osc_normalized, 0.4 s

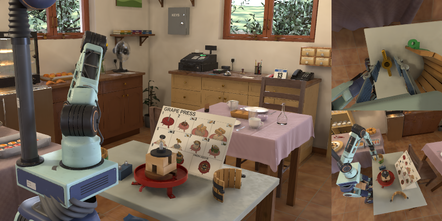R 290 362 31, 0 0 -100, 99 16 0, 49. Base. Camera -727 -914 674, 78 58 -23, 60 -80 1

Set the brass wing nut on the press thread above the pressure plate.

[0.000, 0.000, -0.004, 0.000, 0.000, 0.000, 0.74, 0.000, 0.000, 0.000]
